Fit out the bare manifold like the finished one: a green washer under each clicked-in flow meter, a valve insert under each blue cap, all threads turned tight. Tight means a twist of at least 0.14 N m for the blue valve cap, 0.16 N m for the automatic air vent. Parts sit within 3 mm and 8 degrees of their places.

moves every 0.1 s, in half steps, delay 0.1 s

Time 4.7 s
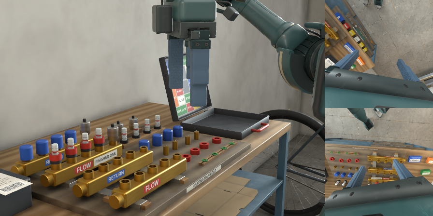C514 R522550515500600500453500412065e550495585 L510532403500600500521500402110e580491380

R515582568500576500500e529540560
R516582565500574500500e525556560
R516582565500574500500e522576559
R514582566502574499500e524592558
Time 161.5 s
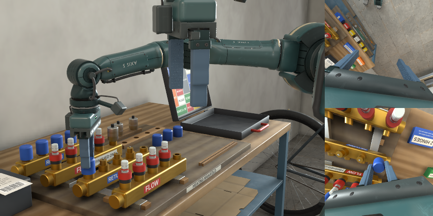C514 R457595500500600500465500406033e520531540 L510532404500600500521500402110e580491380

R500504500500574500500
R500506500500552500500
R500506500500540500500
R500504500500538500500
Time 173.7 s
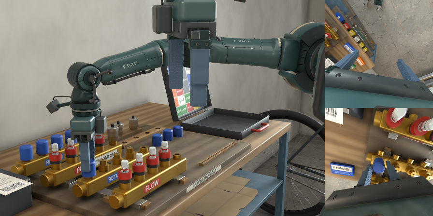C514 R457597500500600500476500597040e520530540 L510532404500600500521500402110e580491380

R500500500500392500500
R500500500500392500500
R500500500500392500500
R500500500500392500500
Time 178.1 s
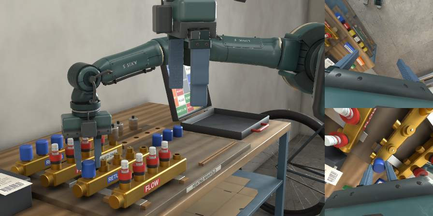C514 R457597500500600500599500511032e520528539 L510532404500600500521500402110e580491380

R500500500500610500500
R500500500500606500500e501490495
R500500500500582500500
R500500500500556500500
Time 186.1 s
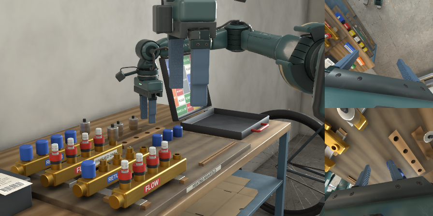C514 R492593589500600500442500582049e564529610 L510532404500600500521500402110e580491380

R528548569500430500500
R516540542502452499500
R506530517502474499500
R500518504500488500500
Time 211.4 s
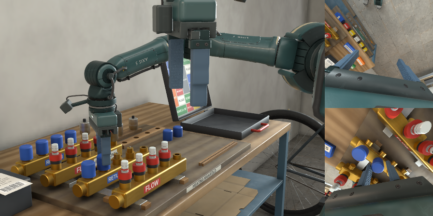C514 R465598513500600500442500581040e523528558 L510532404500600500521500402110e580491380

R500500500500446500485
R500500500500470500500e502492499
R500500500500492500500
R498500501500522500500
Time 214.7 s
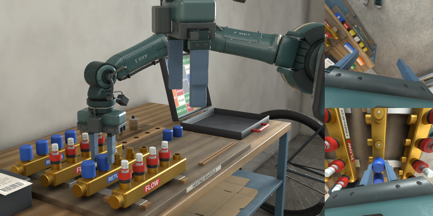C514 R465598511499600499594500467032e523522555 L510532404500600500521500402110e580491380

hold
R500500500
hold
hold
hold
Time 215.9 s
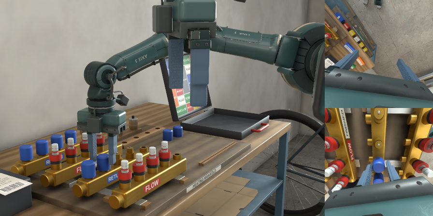C514 R465598511500600499594500467040e523522555 L510532404500600500521500402110e580491380

R511464530502480499509
R522460555500456500500
R531470577500434500500
R537482592500424500500
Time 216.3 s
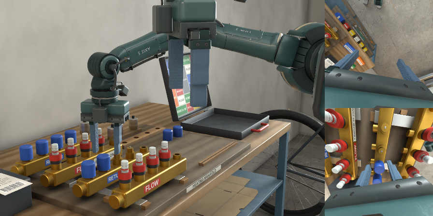C514 R469591522500600500600500498049e527518567 L510532404500600500521500402110e580491380

R540492600502418499500
R541500602502418499500
R541504602500418500500
R541506602500418500500
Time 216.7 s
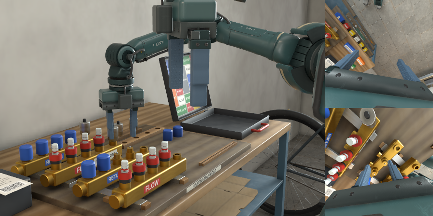C514 R478590544499600500583501556049e538519587 L510532404500600500521500402110e580491380

R541510602502416499500e561516570
R541512602502416499500e561518561
R540514600502418499500
R541516602500418500500
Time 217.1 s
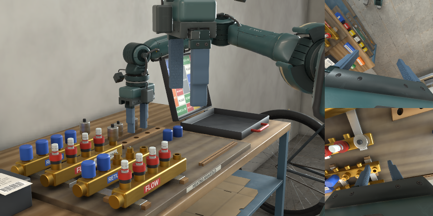C514 R486592564499600500541500591049e553524602 L510532404500600500521500402110e580491380

R541516602500416500500
R540516600502416499500
R541518599502416499500
R540520600500416500500
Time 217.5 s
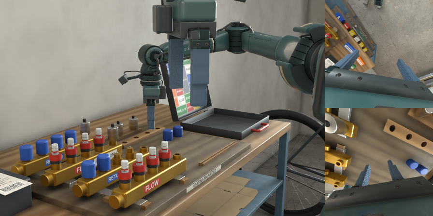C514 R495596586500600500479500598049e567532611 L510532404500600500521500402110e580491380

R539522598500418500500
R537522592502422499500
R534520580502428499500
R523516554502450499500
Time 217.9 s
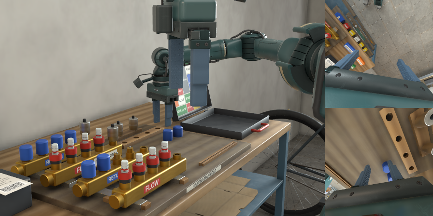C514 R503600607500600500428500569049e579537615 L510532404500600500521500402110e580491380

R511512530500472500500
R503508512500488500500
R500506504
R500504500
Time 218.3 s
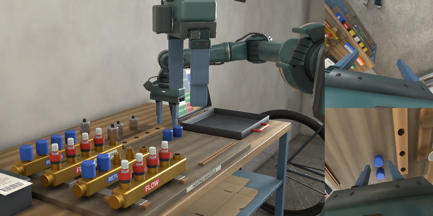C514 R506603613500600500416500554049e580538615 L510532404500600500521500402110e580491380

hold
hold
hold
R502512499
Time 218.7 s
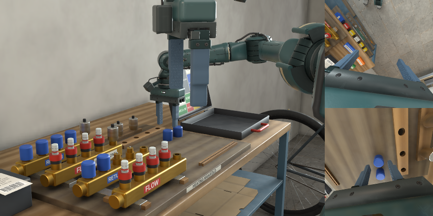C514 R506603613500600500416500554049e580538615 L510532404500600500521500402110e580491380

R503524501500500500492
R501534502
R500536500
R499526498
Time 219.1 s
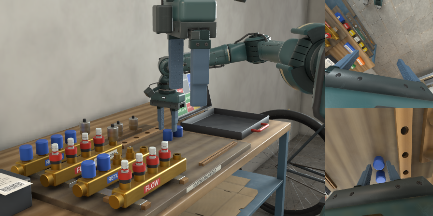C514 R506610613500600500416500554041e579538615 L510532404500600500521500402110e580491380

R499510498
R500502500
hold
R500500500500500500484
hold
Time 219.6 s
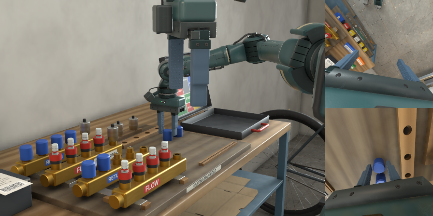C514 R506611613500600500416500554036e579538615 L510532404500600500521500402110e580491380

R500500500
hold
hold
R500500500500500500492
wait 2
R495490489500490500500
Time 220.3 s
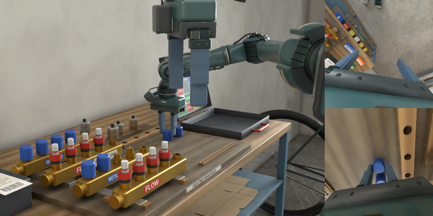C514 R506611613500600500416500554033e579538615 L510532404500600500521500402110e580491380

R490478471500476500500
R478470445500454500500
R470468424500434500500
R467468410500422500500
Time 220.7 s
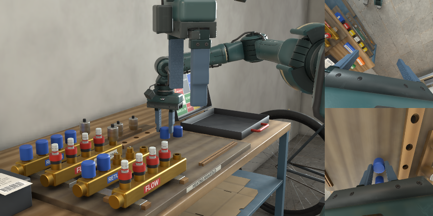C514 R502605602500600500403500524033e574536614 L510532404500600500521500402110e580491380

R466470406500420500500
R464468402500418500500
R464468402500416500500
R464470402500416500500
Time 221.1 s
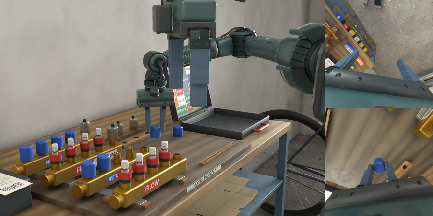C514 R493598578500600500410500455033e563532609 L510532404500600500521500402110e580491380

R462472403500418500500e436468460
R461474402499418498500e434470453
R462472403500418500500e437476450
R464474402500418500500
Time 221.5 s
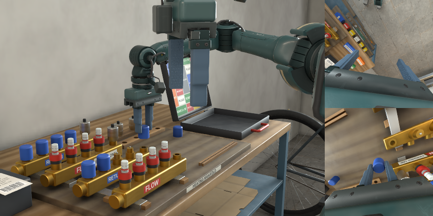C514 R486593559500600501447501415033e548526599 L510532404500600500521500402110e580491380

R464474402498420501500
R464476402498420501500
R464478402500418500500
R464480405500418500500
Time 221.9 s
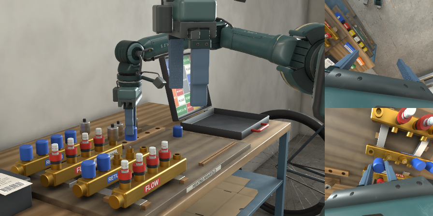C514 R477587536500600500514500401033e536523585 L510532404500600500521500402110e580491380

R468486412500424500500e456490428
R477494435500444500500
R486500462500466500500
R493506485498484501500
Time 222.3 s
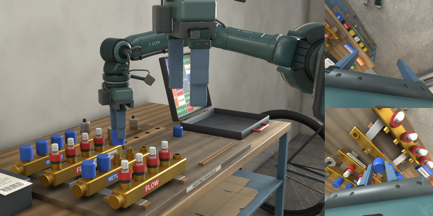C514 R473586523500600501547500412033e529522573 L510532403500600500521500402110e580491380

R498508497
hold
R500502500500500500500
hold
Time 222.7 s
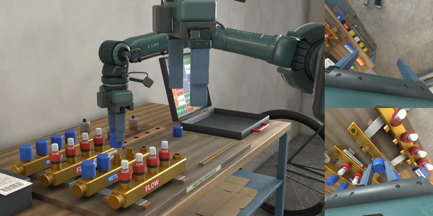C514 R472587523500600500549500413033e528523572 L510532404500600500521500402110e580491380

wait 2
R501510502
R501522502
R499530503
R498532501500502500500
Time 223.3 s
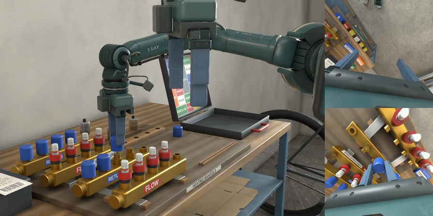C514 R473591523500600500549500413033e528525573 L510532404500600500521500402110e580491380

R500528500500516500500
R500520500500534500500
R500512500500560500500
R500504500500584500500
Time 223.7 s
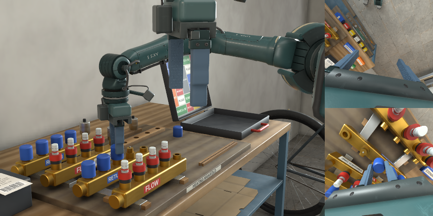C514 R472595523500600500516500401033e528527572 L510532404500600500521500402110e580491380

R500500500500596500500e501488497
R500500500500596500500
R500502500500576500500
R500506500500552500500
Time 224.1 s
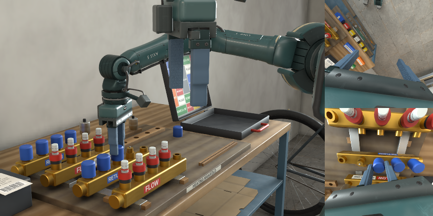C514 R473596523500600500456500410033e528525572 L510532404500600500521500402110e580491380

R500506500500540500500
R500506500501538502500
R500504500500548500500
R500504500500562500500
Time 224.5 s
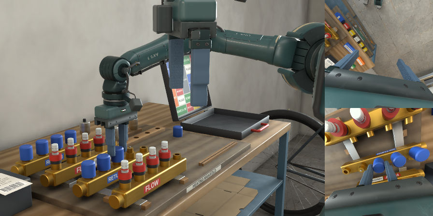C514 R473596523500600500428500431033e528525571 L511532404500600500521500402110e580491380

R500504500500578500500
R500504500500594500500e500490496
R500504500500600500500
R500504500500600500500
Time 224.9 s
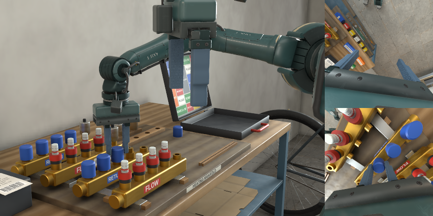C514 R473596523500600500400500493033e528523571 L511532404500600500521500402110e580491380

R500504500500602500500
R500504500500600500500
R500504500500600500500e499490494
R498504501500602500500
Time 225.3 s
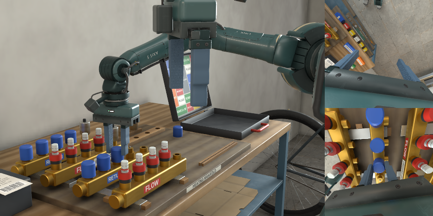C514 R473596523500600500417500556033e528522570 L511532404500600500521500402110e580491380

R497504499501602502500
R497504499501600502500
R497504499500602500500
R498504501500602500500e500486493
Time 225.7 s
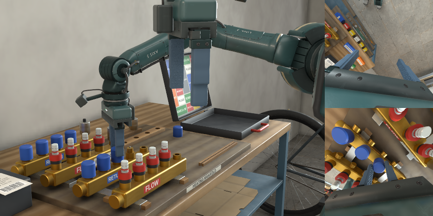C514 R473597523500600500489500599033e528521569 L511532404500600500521500402110e580491380

R498504501501600502500
R500504500501600502500e500498500
R500504500500600500500
R500504500500600500500
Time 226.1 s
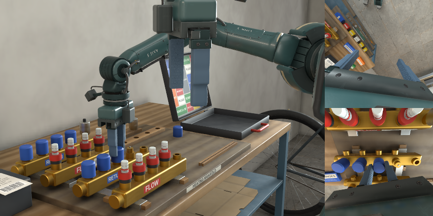C514 R473597523500600500553500585033e528519569 L510532404500600500521500402110e580491380

R497504499500600500500
R497504499500602500500e499502498
R500504500500602500500e500508504
R500504500500600500500
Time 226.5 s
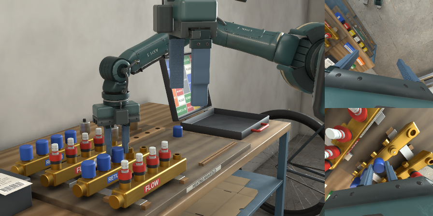C514 R473597523500600500597500525033e528519569 L511532404500600500521500402110e580491380

R500504500500600500500
R500504500500598500500
R499504498500578500500
R497504499500552500500
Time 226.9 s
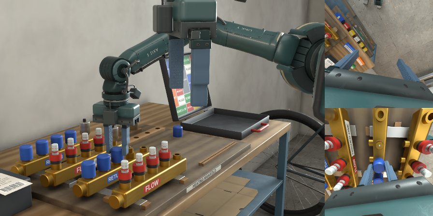C514 R473597523500600500589500454033e528517568 L511532404500600500521500402110e580491380

R497504499500528500500
hold
hold
R498502501
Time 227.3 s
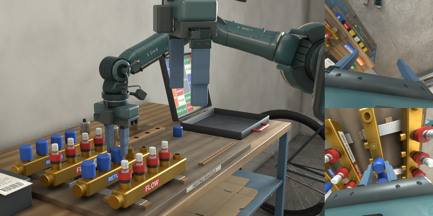C514 R473597523500600500584500446033e528517568 L511532404500600500521500402110e580491380

hold
hold
hold
R500500500
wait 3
R500500500500500500510
R498502501500498500508
R498504501500490500500
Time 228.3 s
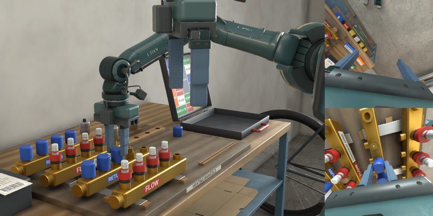C514 R473597524500600500585500447042e528517568 L510532404500600500521500402110e580491380

R500502500500466500500
R500500500500440500500
R500500500500418500500
R500500500500400500500
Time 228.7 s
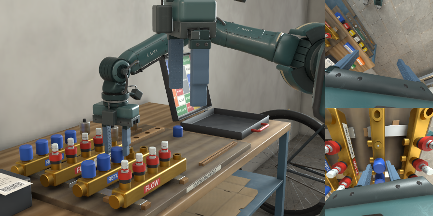C514 R472597524500600500599500486041e528519569 L510532404500600500521500402110e580491380

R500500500500394500500
R500500500500394500500
R500502500500394500500
R500500500500392500500e502502503
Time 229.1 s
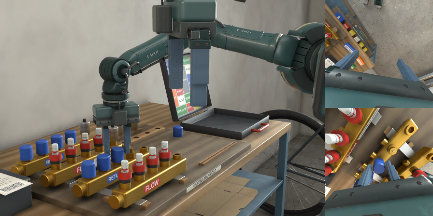C514 R472597523500600500579500561041e528522570 L510532404500600500521500402110e580491380

R500500500500390500500
R502500499500390500500
R500500500500392500500
R500500500500392500500
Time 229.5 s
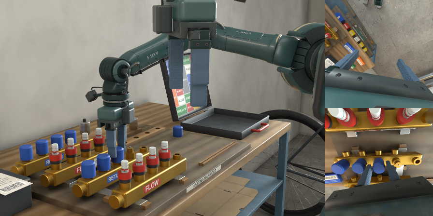C514 R473597523500600500509500600041e528523571 L510532404500600500521500402110e580491380

R500500500500392500500
R500500500500392500500
R500502500500392500500e501502502
R500500500500392500500
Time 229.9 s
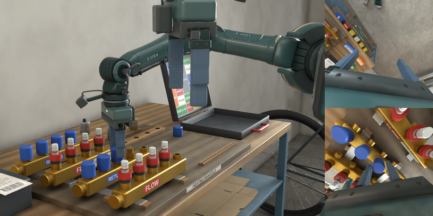C514 R472597523500600500442500581041e528525571 L510532404500600500521500402110e580491380

R500500500500390500500
R500500500500392500500
R500500500500392500500
R500500500500392500500
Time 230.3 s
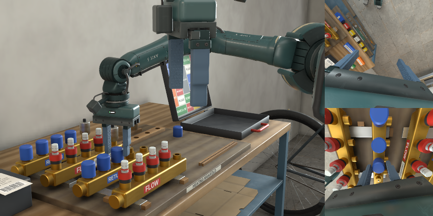C514 R473597523500600500401500513041e528527572 L510532404500600500521500402110e580491380

R500500500500390500500e500500500
R500500500500392500500
R500500500500394500500
R500500500500392500500
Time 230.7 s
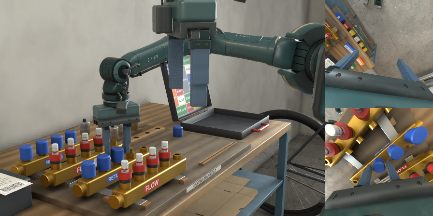C514 R472597523500600500430500429041e528528572 L510532404500600500521500402110e580491380

R501500502502392499500
R501500502502392499500
R500500500500394500500e501500502
R500500500500396500500
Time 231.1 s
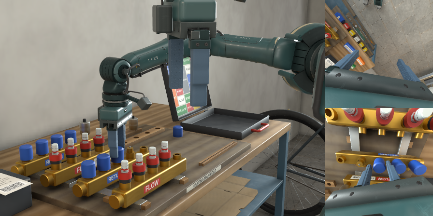C514 R473597524500600500503500400041e528529573 L510532404500600500521500402110e580491380

R500500500500416500500
R500502500500442500485
R500500500500468500500
R500500500500492500500
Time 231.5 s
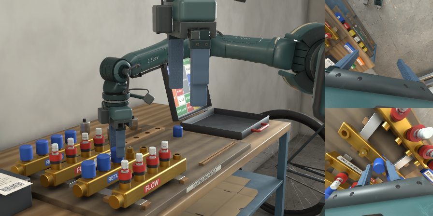C514 R473597523500600500547500412034e528529573 L510532404500600500521500402110e580491380

R498500501500526500500
R498500501500558500500
R498500501500586500492
R499500503500602500500e498490497
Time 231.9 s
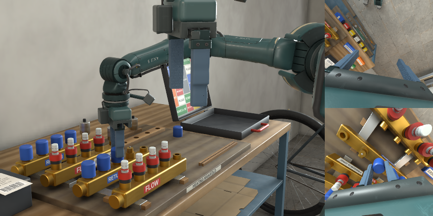C514 R473597523500600500513500401033e528529573 L511532403500600500521500402110e580491380

R499500503500610500500
R499500503500612500500
R499500503500614500500
R499500503500612500500
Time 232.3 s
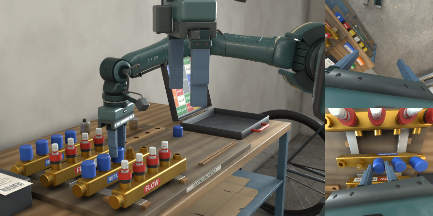C514 R473597523500600500436500423032e528528572 L510532403500600500521500402110e580491379

R499500503500612500500e501490497
R499500503500612500500
R499500503500612500500
R499500503500612500500
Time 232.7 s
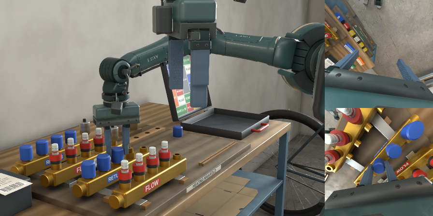C514 R473597523500600500400500496032e528527572 L510532403500600500521500402110e580491380

R499500503500612500500
R499500503500610500500e502488499
R499500503500610500500
R501500502500612500500
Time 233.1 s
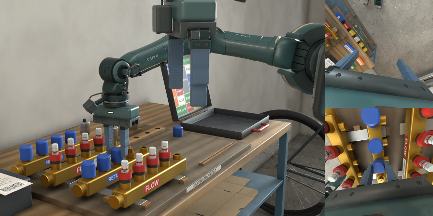C514 R472597523500600500429500571032e528525571 L510532404500600500521500402110e580491380

R501500502501612502500
R501500502500610500500
R501500502500610500500e500488496
R501500502500612500500
